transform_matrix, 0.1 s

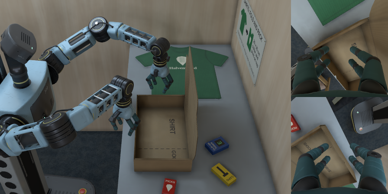R 456 -19 178, 0 0 -100, -94 35 0, 50, tips 19 -33 131, 19 33 131, -19 32 131, -19 -33 131. L 565 276 165, 0 1 -100, 94 -35 0, 49, tips 19 33 131, 19 -32 131, -19 -32 131, -19 32 131. Base. Camera 697 -1004 1222, -12 74 -66, 99 14 -1
right matrix: -0.347 -0.938 0.001 0.456 -0.938 0.347 0.003 -0.019 -0.004 0.000 -1.000 0.178; gripper: 0.050; thumb: 0.019 -0.033 0.131; index: 0.019 0.033 0.131; middle: -0.019 0.032 0.131; ring: -0.019 -0.033 0.131
left matrix: 0.351 0.937 0.003 0.565 0.936 -0.351 0.006 0.276 0.007 0.001 -1.000 0.165; gripper: 0.049; thumb: 0.019 0.033 0.131; index: 0.019 -0.032 0.131; middle: -0.019 -0.032 0.131; ring: -0.019 0.032 0.131
base: 0.000 0.000 0.000

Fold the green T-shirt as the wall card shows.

right matrix: -0.346 -0.938 -0.003 0.459 -0.938 0.346 -0.001 -0.016 0.002 0.002 -1.000 0.176; middle: -0.019 0.033 0.131
left matrix: 0.350 0.937 -0.001 0.568 0.937 -0.350 0.002 0.279 0.001 -0.002 -1.000 0.162; index: 0.019 -0.033 0.131; middle: -0.019 -0.033 0.131; ring: -0.019 0.033 0.131
base: 0.028 0.024 0.069
